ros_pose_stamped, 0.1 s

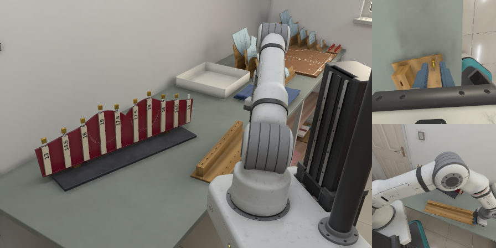R -219 -597 42, 1 -1 -100, -66 75 -1, 22. Base. Camera 461 682 768, -25 -85 -46, -97 26 4
pose: {position: {x: -0.2189, y: -0.5971, z: 0.0424}, orientation: {x: -0.352, y: 0.936, z: -0.006, w: 0.001}}
gripper: {position: 0.0223}
base: {forward: 0.0000, left: 0.0000, turn_left: 0.000}

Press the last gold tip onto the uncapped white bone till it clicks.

pose: {position: {x: -0.2180, y: -0.5970, z: 0.0291}, orientation: {x: -0.352, y: 0.936, z: -0.006, w: 0.001}}
gripper: {position: 0.0228}
base: {forward: 0.0001, left: 0.0000, turn_left: 0.000}
